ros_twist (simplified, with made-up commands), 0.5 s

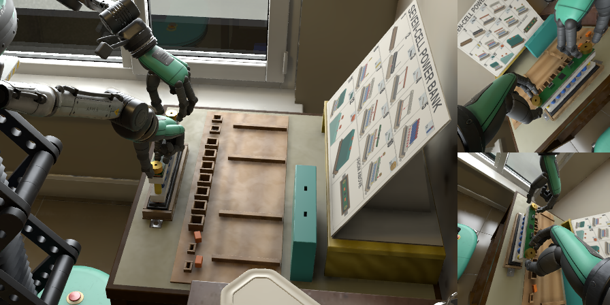R 387 -60 923, 2 1 -100, 29 96 2, 32, tips 15 23 124, 24 70 126, 6 71 126, -10 40 66, -22 39 59. L 384 116 923, 3 -2 -100, -96 28 -3, 32, tips 15 -23 124, 24 -71 126, 6 -71 125, -10 -40 66, -21 -39 60. Base. Camera 626 -1024 1714, -8 79 -61, 99 11 0

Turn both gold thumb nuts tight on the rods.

right_twist: {linear: {x: 0.001, y: 0.002, z: 0.001}, angular: {x: 0.00, y: 0.01, z: 1.16}}
right_gripper: {position: 0.033}
right_thumb: {thumb_x: 0.000, thumb_y: 0.000, thumb_z: 0.000}
right_index: {index_x: 0.000, index_y: 0.000, index_z: 0.000}
right_middle: {middle_x: 0.000, middle_y: 0.000, middle_z: 0.000}
right_ring: {ring_x: 0.000, ring_y: 0.000, ring_z: 0.000}
right_little: {little_x: 0.000, little_y: 0.000, little_z: 0.000}
left_twist: {linear: {x: 0.000, y: -0.004, z: -0.001}, angular: {x: 0.00, y: 0.01, z: 1.16}}
left_gripper: {position: 0.032}
left_thumb: {thumb_x: 0.000, thumb_y: 0.000, thumb_z: 0.000}
left_index: {index_x: 0.000, index_y: 0.000, index_z: 0.000}
left_middle: {middle_x: 0.000, middle_y: 0.000, middle_z: 0.000}
left_ring: {ring_x: 0.000, ring_y: 0.000, ring_z: 0.000}
left_little: {little_x: 0.000, little_y: 0.000, little_z: 0.000}
cmd_vel: {linear: {x: 0.000, y: 0.000}, angular: {z: 0.000}}
